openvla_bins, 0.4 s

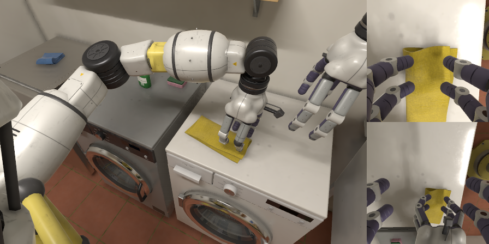R 382 -39 642, -12 62 78, -47 65 -59, 149, tips 29 -87 234, 29 87 235, -29 88 235, -29 -88 234. L 210 54 819, 0 69 73, -60 59 -55, 56, tips 30 41 234, 29 -40 234, -29 -40 234, -29 40 234. Camera 704, -4 -69 -73

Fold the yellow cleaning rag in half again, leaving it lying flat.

128 128 128 128 128 128 189 128 128 128 128 128 128 128 128 128 128 128 128 128 140 138 128 128 129 47 128 123 127 128 133 126 128 133 126 128 122 126
